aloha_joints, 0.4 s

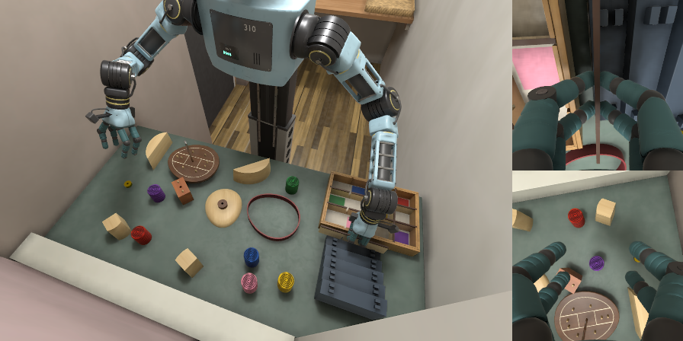R joints 23 47 -24 126 -142 94 -48, 491 -241 1174, 50 -1 -87, -1 -100 0, 63, tips 19 -40 131, 19 40 131, -19 40 131, -19 -40 131. L joints -26 43 19 89 -131 69 -8, 314 525 918, 13 1 -99, 99 11 13, 0, tips 19 7 130, 19 -8 131, -19 -7 130, -19 7 130. Torso joints 925. Base. Camera 731 388 1769, -49 -29 -82, -47 88 -3
[-0.459, 0.745, 0.326, 1.558, -2.290, 1.207, -0.148, 0.00, 0.019, 0.007, 0.130, 0.019, -0.008, 0.131, -0.019, -0.007, 0.130, -0.019, 0.007, 0.130, 0.407, 0.823, -0.423, 2.204, -2.479, 1.647, -0.838, 0.57, 0.019, -0.040, 0.131, 0.019, 0.040, 0.131, -0.019, 0.040, 0.131, -0.019, -0.040, 0.131, 0.925, 0.000, 0.000, 0.000]

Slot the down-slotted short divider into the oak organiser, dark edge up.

[-0.585, 0.793, 0.518, 1.784, -2.221, 1.382, -0.054, 0.01, 0.019, -0.019, 0.113, 0.019, 0.030, 0.100, -0.019, 0.029, 0.102, -0.019, -0.029, 0.102, 0.407, 0.824, -0.422, 2.205, -2.478, 1.647, -0.838, 0.57, 0.019, -0.040, 0.131, 0.019, 0.040, 0.131, -0.019, 0.040, 0.131, -0.019, -0.040, 0.131, 0.925, 0.000, 0.000, 0.000]
